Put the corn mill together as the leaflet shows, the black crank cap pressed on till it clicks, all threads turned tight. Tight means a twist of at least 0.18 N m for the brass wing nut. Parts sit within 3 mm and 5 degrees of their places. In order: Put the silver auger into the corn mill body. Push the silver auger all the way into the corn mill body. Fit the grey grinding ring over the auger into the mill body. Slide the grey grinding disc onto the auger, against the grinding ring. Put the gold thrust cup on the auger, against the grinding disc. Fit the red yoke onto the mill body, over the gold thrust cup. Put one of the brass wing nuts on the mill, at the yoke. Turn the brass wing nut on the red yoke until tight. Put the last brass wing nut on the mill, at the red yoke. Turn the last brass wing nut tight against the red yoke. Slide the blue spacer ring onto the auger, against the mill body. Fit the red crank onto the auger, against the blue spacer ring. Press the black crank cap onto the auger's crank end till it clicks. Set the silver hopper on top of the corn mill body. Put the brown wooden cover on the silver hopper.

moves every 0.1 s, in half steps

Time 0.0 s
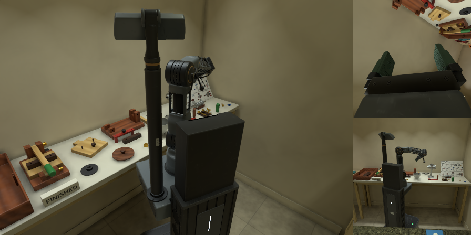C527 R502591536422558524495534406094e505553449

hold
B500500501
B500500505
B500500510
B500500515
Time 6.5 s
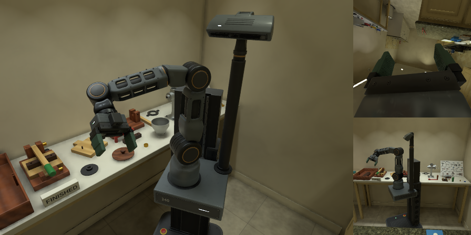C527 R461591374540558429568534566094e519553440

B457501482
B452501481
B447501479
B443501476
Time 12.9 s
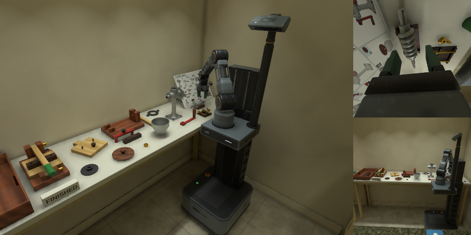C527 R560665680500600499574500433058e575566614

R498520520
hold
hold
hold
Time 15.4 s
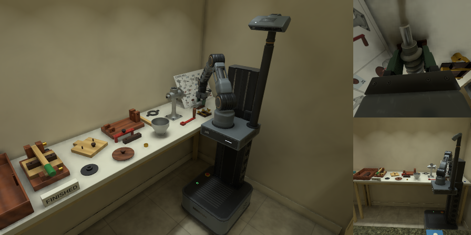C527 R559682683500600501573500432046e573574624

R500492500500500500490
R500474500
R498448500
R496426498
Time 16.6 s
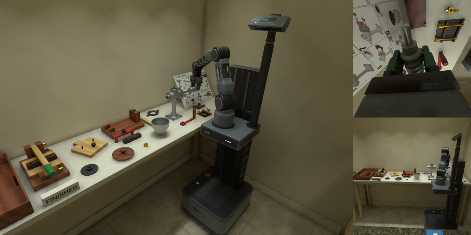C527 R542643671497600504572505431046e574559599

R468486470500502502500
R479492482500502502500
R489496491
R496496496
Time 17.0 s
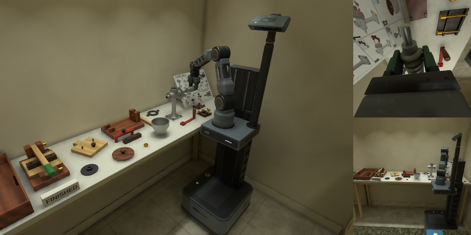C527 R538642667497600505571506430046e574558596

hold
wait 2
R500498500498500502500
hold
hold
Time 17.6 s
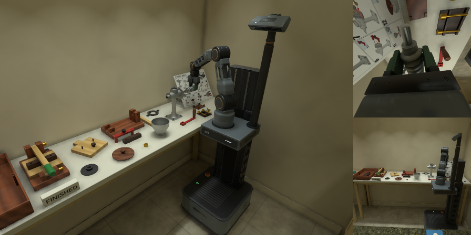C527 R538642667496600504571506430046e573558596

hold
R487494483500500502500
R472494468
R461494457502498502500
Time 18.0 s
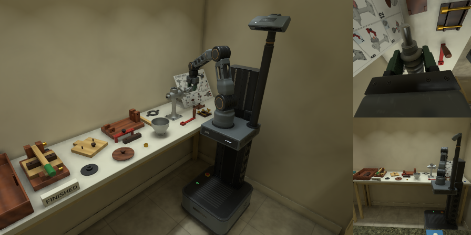C527 R534642663496600505571506430046e573557594

R457496455
R455496452
R455496452498500502500
R455496452
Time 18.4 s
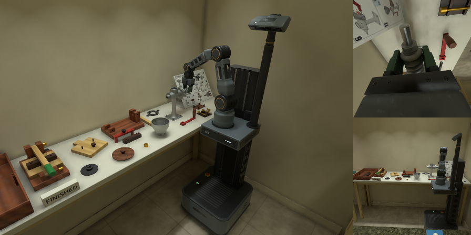C527 R524642652495600505572507431046e572556589

R457496455
R465496461
R470496470
R474496474
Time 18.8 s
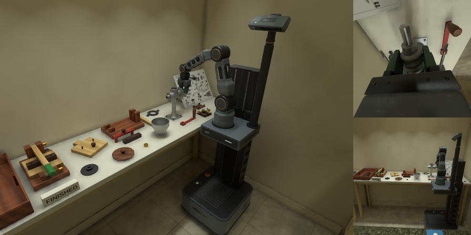C527 R516642644495600505572507431046e571556587

R478496476
R481496481
R485496485
R493496491
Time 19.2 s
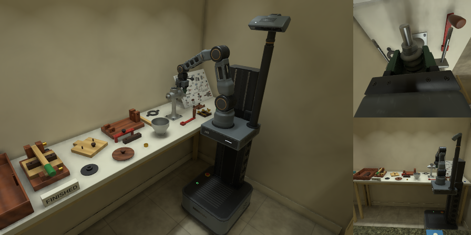C527 R513642640495600505572507431046e570556586

hold
hold
R500500500500500500510
R500500500500500500507
hold
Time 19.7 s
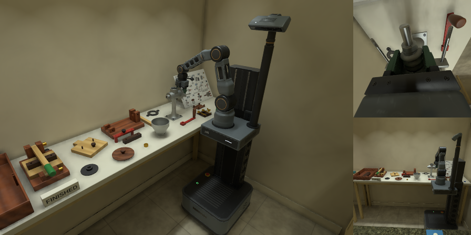C527 R513642640495600505572507431046e570556586

hold
R504500502
R515500515
R528502528
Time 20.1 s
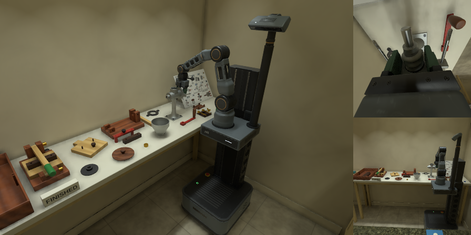C527 R514642642495600505572507431053e570556586

R535502537
R537502537
R528502528
R517502517
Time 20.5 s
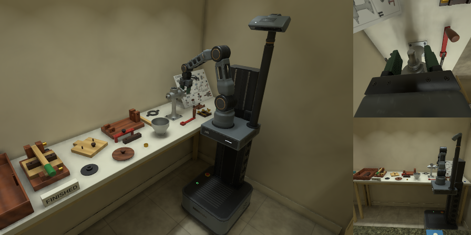C527 R521643649495600505572507431053e572556588

R507500509
hold
hold
hold
R500500498500500500467
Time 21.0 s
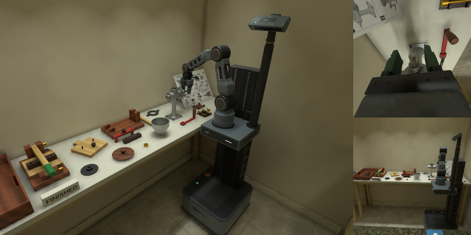C527 R522643650495600505572507431053e572556588

hold
hold
hold
hold
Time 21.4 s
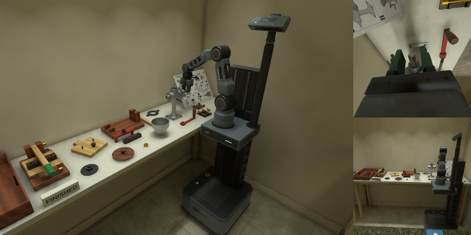C527 R522643650495600505572507431032e572556588

hold
hold
hold
R494500496
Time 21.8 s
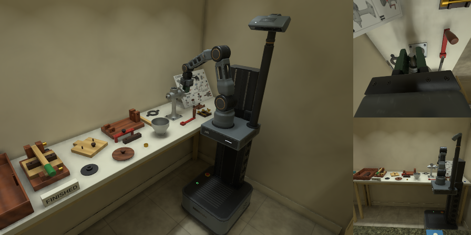C527 R522643650495600505572507431020e572556588

R487500487
R481500483
R480500478
R478500476
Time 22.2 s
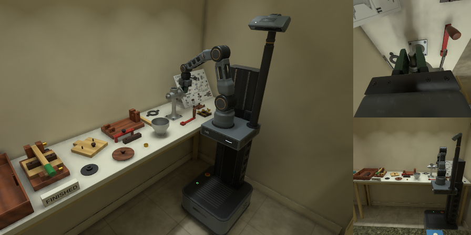C527 R518643646495600505572507431020e571556587

R478500476
R480500478
R483500483
R487500485
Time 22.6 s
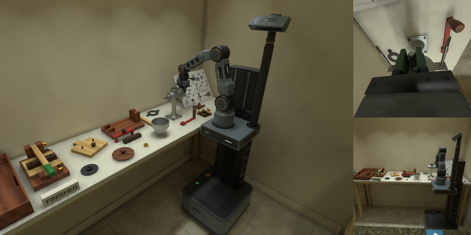C527 R514643642495600505572507430020e570556586

R489500487
R491500491
hold
hold
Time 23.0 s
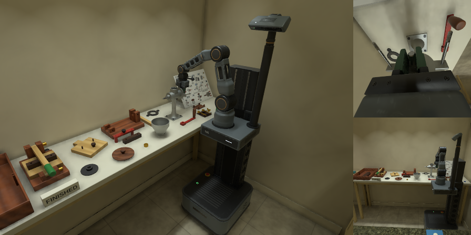C527 R513643641495600505572507430020e570556586

R504484504500500500522
R511464511
R515442513498502500500
R507428511494504500500
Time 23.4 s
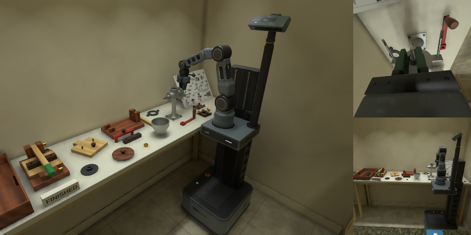C527 R516633643495600504571506430023e572555584

R475426510494506502500
R445432508496508502500
R424444498498518500500
R413456487500528500500
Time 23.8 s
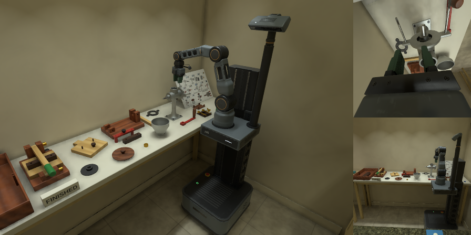C527 R503619644495600502563505422042e569556587

R407480477500532500500
R408506473500532498500
R414534475500530498500
R423556478498528498500
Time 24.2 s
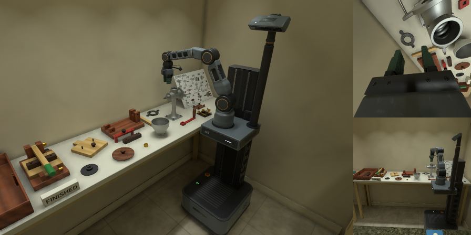C527 R483622638497600502542503410042e556561591

R433574481496528498500
R439584483496526498500
R447588486496524498500
R453590488498522498500
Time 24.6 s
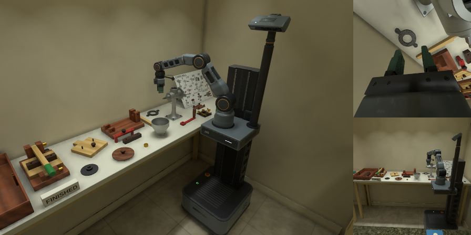C527 R470640635500600500524500403042e543570595

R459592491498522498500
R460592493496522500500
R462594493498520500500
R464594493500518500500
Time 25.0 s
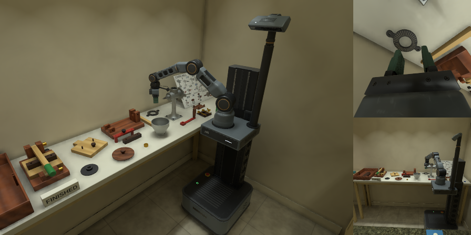C527 R461661633502600498508498400042e532581598

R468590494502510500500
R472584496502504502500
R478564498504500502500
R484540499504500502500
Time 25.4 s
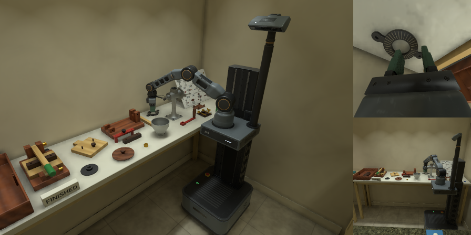C527 R455678633501600500504500400042e524591600

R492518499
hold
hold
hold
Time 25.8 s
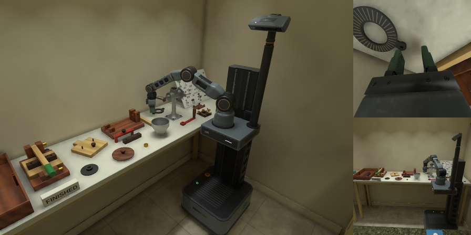C527 R455679633500600500504500400042e523593600

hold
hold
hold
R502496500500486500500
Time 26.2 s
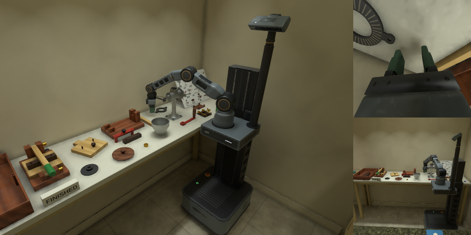C527 R455679633500600500506500400042e524593600

R504490502500474500500
R506486506500468500500
R507486509500464500500
R511488513500462500500
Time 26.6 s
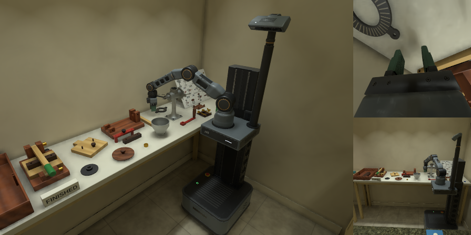C527 R456676634500600501531501405042e525591600

R515490515500464500500
R517490517500464500500
R518492521500464500500
R520494524500464500500
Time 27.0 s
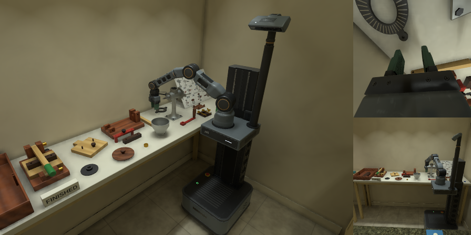C527 R460674639500600501557501418042e527589602

R520494524500462500500
R522496524500462500500
R524498524500464500500
R524498526500464500500
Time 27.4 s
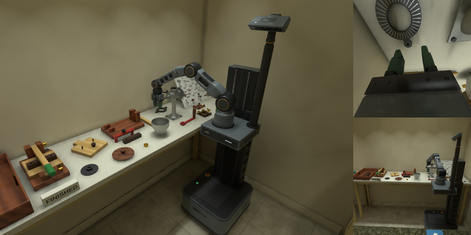C527 R465673644499600501578501437042e530587604

R522498528500462500500
R522502526500462500500
R524504526500464500500
R522504524500464500500
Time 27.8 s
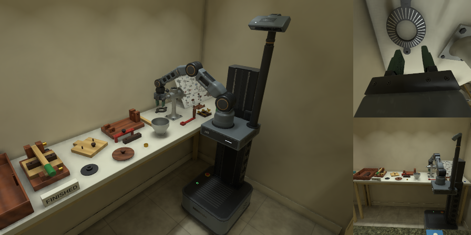C527 R470674650499600500593501462042e533586607

R520504522500464500500
R519508519500464500500
R517508519500462500500
R515510517500462500500
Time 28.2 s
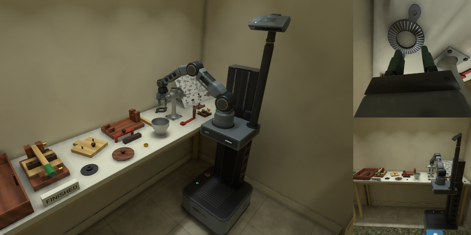C527 R474675654499600500600501490042e534586609

R513512513500464500500
R509512511500464500500
R505512508500466500500
R504510504500476500500
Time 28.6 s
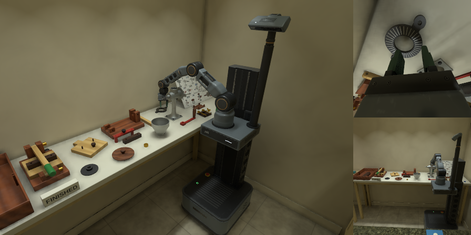C527 R476678657499600499599501517042e535587611

R502506500500484500500
hold
hold
hold
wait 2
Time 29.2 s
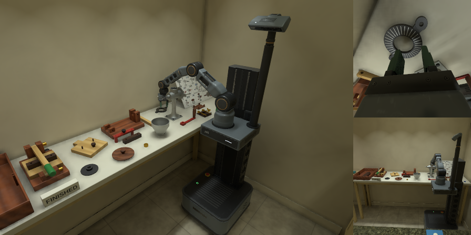C527 R476679657499600499598501521042e535587611

R509496511502500500500
R516494521502498498500
R513494515
R504498504
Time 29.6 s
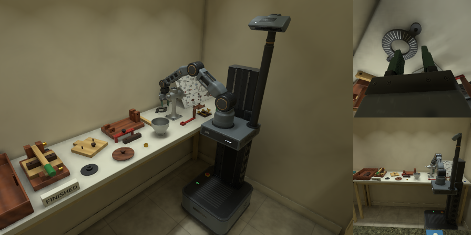C527 R479678659500600500597500522042e536587612

R498516498502500500500
R498534498
R500540498
R500534500
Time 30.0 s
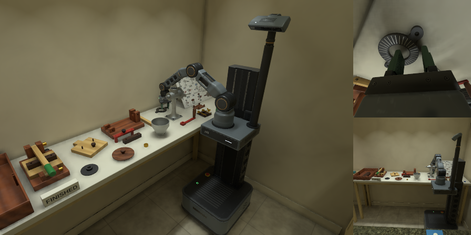C527 R479685659500600501597500522042e534589613

R500524500
R500518500
hold
R500502500
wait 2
R500502500500500500460
R500502500500500500460
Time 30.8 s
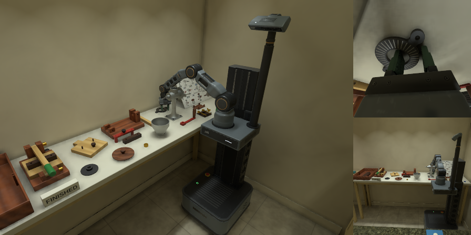C527 R479688659500600501597500522042e533591614

R500502500500500500460
hold
R500502500500500500462
hold
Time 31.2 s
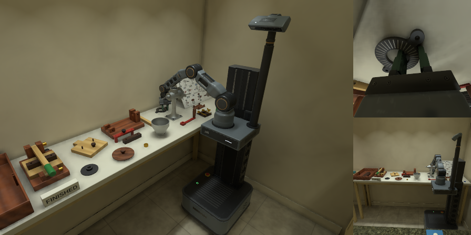C527 R479688659500600501597500522029e533591614

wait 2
R500490500
R500470500498498500500
R500442504494496502500
R499418510492494505500
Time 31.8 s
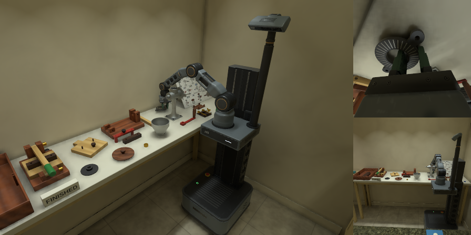C527 R479681659500600499597501524029e535589613

R501406516489492509500
R505400518491492511500
R513400519493492514500
R521402518495494514500
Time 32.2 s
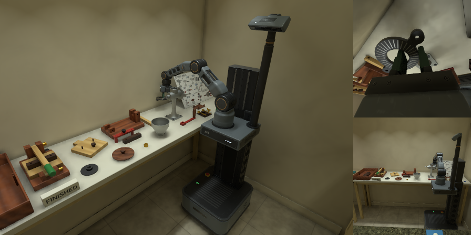C527 R480660663492599492595510530029e542581613

R533408517497494512500
R543412515499496510500
R547426510499496512500
R544446505499492516500
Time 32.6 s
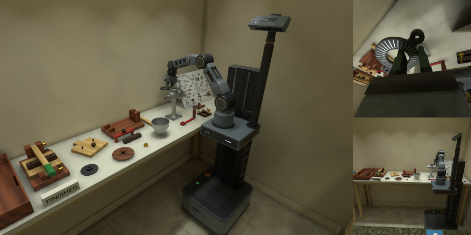C527 R489641666483598490592520533029e552572609

R536464503498488522500
R528474500498486528500
R526480498498484530500
R526482498498482530500
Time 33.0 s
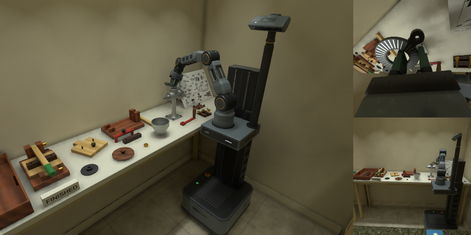C527 R496635666465593486582537542029e560566607

R528486498498482530500
R528488496498482530500
R530490496498482532500
R530494496498482532500
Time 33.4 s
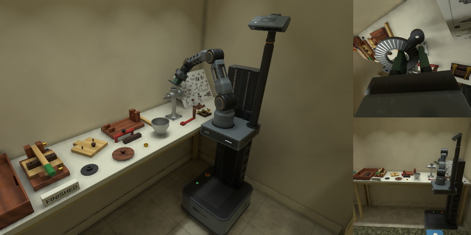C527 R502632665446582479565556552029e567564606

R530498496498482530500
R529500494498482530500
R529502494498482530500
R530506496498482530500
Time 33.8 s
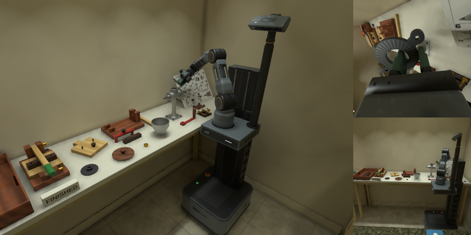C527 R509632664432567470542569559029e571564608

R528510496498482530500
R527512494498482530500
R523512494500482530500
R521516494500482530500
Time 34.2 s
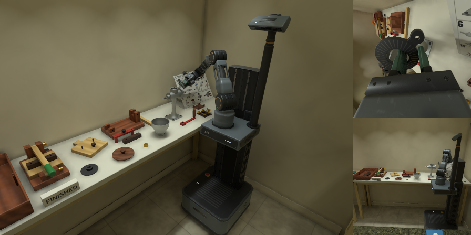C527 R515635663424550459516576563029e573567614

R521518494498482530500
R519518491498482530500
R515518491498482530500
R511520491498482530500
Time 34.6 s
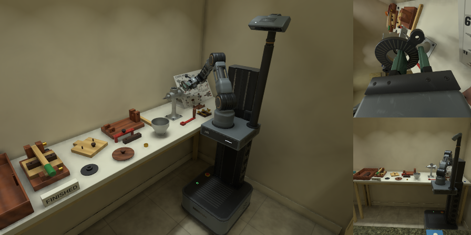C527 R519639662421531448489577563029e574573622

R509520491498482530500
R507518488498482530500
R503516486500482530500
R499516482498482530500
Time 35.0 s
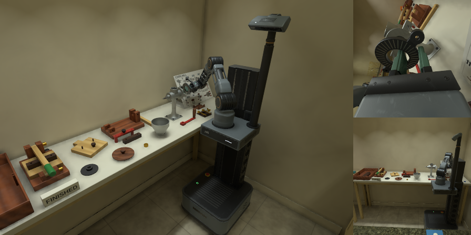C527 R520643659424512437463572559029e572581630

R495514484498484526500
R495510486498488522500
R497506490499492514500
R498502494500496506500
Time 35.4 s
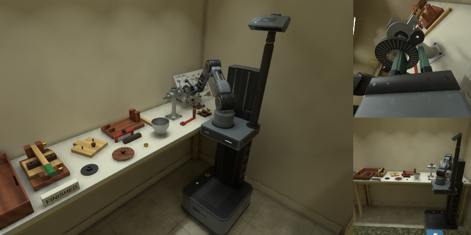C527 R519646656429499429446564554029e570587634

R500500498
hold
hold
hold
R494496494500498500500
